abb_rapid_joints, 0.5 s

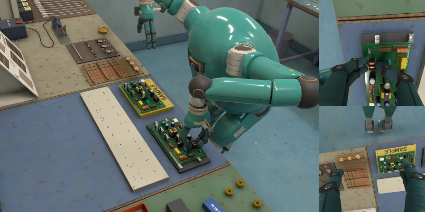R joints 145 64 -70 119 125 -98 1, 362 -86 207, 0 0 -100, 0 100 0, 126, tips 0 -75 146, 12 74 147, -12 74 147. L joints 123 120 -92 132 -76 85 38, 348 394 37, -4 0 -100, 100 2 -4, 19, tips 0 19 146, 12 -18 147, -12 -16 147. Torso joints 327. Base. Camera 802 1104 834, -32 -72 -61, -93 37 5
T_ROB_R: MoveAbsJ [144.6,64.1,-70.2,118.7,125.2,-97.8,0.9], vmax, fine, tool0;
T_ROB_R: g_MoveTo 126.1;
T_ROB_R: Set_thumb [0.0,-74.9,145.6];
T_ROB_R: Set_index [11.5,73.6,146.7];
T_ROB_R: Set_middle [-11.5,73.6,146.7];
T_ROB_L: MoveAbsJ [122.9,120.3,-91.5,131.7,-76.2,84.5,37.6], vmax, fine, tool0;
T_ROB_L: g_MoveTo 19.0;
T_ROB_L: Set_thumb [0.0,18.9,146.2];
T_ROB_L: Set_index [11.5,-18.3,147.2];
T_ROB_L: Set_middle [-11.5,-16.0,147.1];
Set_torso [327.4];
Set_base [0.0,0.0,0.0];

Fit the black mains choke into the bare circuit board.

T_ROB_L: MoveAbsJ [123.2,120.5,-90.8,131.6,-75.6,85.4,37.6], vmax, fine, tool0;
T_ROB_L: g_MoveTo 19.7;
T_ROB_L: Set_thumb [0.0,18.9,145.2];
T_ROB_L: Set_index [11.5,-17.8,146.2];
T_ROB_L: Set_middle [-11.5,-18.0,147.0];
